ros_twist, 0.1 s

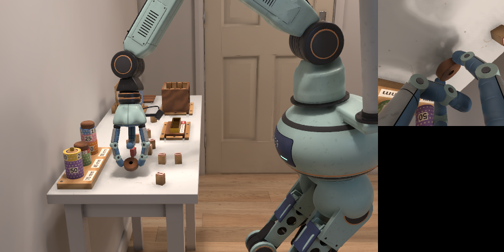R 503 64 44, 3 24 -97, 11 96 24, 41, tips 0 29 102, 25 12 152, -25 13 153. Camera 489 1165 501, -12 -94 -32, -99 14 -2

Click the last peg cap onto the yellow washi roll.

twist: {linear: {x: 0.006, y: -0.003, z: 0.017}, angular: {x: -0.65, y: 0.06, z: -0.01}}
gripper: {position: 0.026}
thumb: {thumb_x: 0.000, thumb_y: 0.000, thumb_z: 0.000}
index: {index_x: 0.000, index_y: 0.000, index_z: 0.000}
middle: {middle_x: 0.000, middle_y: 0.000, middle_z: 0.000}
